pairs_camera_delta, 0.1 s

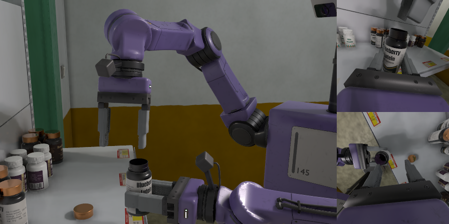R -88 56 638, -5 100 2, -99 -5 9, 64. L -60 156 634, -96 -7 26, 27 -21 94, 47. Camera 1475, 1 -97 -22

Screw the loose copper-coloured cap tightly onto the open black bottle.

R: position x=-40 y=+12 z=+16 rotation rx=+4.1 ry=-11.2 rz=-2.1 | L: position x=-1 y=+0 z=+0 grip=-8
